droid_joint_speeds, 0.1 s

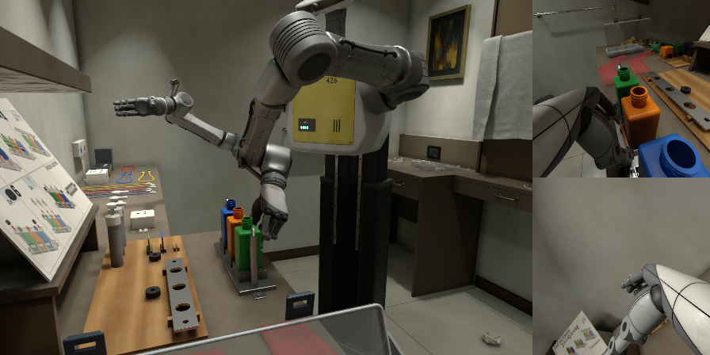R joints -28 45 55 113 -79 43 -122, 411 -561 375, 76 65 -3, 65 -76 -9, 104, tips 9 -10 133, 25 112 135, 7 113 135, -11 113 131. L joints 99 15 -115 114 -121 90 20, 476 40 50, 40 -21 -89, -46 -89 0, 29, tips 13 -18 134, 16 -80 135, 7 -48 68, -11 -47 60. Torso joints 722. Base. Camera 1033 573 361, -74 -65 -20, -66 75 -1

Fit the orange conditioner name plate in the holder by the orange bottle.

[0.00, 0.00, 0.00, 0.00, 0.00, 0.00, 0.00, 0.00, 0.000, 0.000, 0.000, 0.000, 0.000, 0.000, 0.000, 0.000, 0.000, 0.000, 0.000, 0.000, 0.00, 0.00, 0.00, 0.00, 0.00, 0.00, 0.00, 0.86, 0.000, 0.023, 0.005, -0.004, -0.023, 0.006, 0.000, 0.000, 0.000, 0.000, 0.000, 0.000, 0.000, 0.000, 0.000, 0.00]
